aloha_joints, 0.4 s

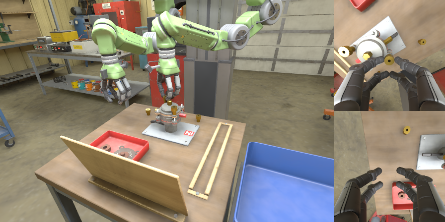R joints 3 -26 70 66 124 143 30, 450 -218 946, 0 1 -100, 0 100 1, 32, tips 18 -24 147, 18 24 147, -18 24 147, -18 -24 147. L joints -38 -34 83 59 127 139 -139, 362 -24 957, 0 0 -100, -57 -82 0, 21, tips 18 18 146, 18 -19 147, -18 -7 143, -18 7 143. Torso joints 784. Base. Camera 973 296 1251, -77 -42 -47, -45 89 -5
[-0.668, -0.596, 1.452, 1.032, 2.217, 2.419, -2.429, 0.17, 0.018, 0.018, 0.146, 0.018, -0.019, 0.147, -0.018, -0.007, 0.143, -0.018, 0.007, 0.143, 0.057, -0.449, 1.230, 1.149, 2.159, 2.504, 0.528, 0.25, 0.018, -0.024, 0.147, 0.018, 0.024, 0.147, -0.018, 0.024, 0.147, -0.018, -0.024, 0.147, 0.784, 0.000, 0.000, 0.000]

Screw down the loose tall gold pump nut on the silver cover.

[-0.706, -0.466, 1.257, 1.163, 2.112, 2.557, -1.546, 0.19, 0.018, 0.019, 0.146, 0.018, -0.020, 0.146, -0.018, -0.017, 0.146, -0.018, 0.017, 0.145, 0.057, -0.448, 1.230, 1.149, 2.159, 2.504, 0.528, 0.25, 0.018, -0.024, 0.147, 0.018, 0.024, 0.147, -0.018, 0.023, 0.146, -0.018, -0.023, 0.146, 0.784, 0.000, 0.000, 0.000]
